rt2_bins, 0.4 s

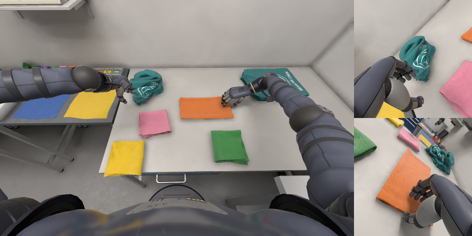R 604 -301 848, 0 21 -98, 0 98 21, 35, tips 15 21 125, 21 72 125, 4 72 125, -12 73 122, -28 75 109. L 537 227 997, 6 -2 -100, -98 16 -6, 46, tips 15 -16 125, 21 -78 126, 4 -78 125, -13 -78 122, -28 -80 110. Base. Head 0 56. Camera 121 0 1432, 56 0 -83, 0 -100 0

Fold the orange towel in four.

0 128 128 121 128 128 128 160 128 128 128 128 128 128 128 128 128 128 128 128 128 128 128 113 158 132 130 139 125 132 128 128 128 128 128 128 128 128 128 128 128 128 128 128 128 128 128 128 128 128
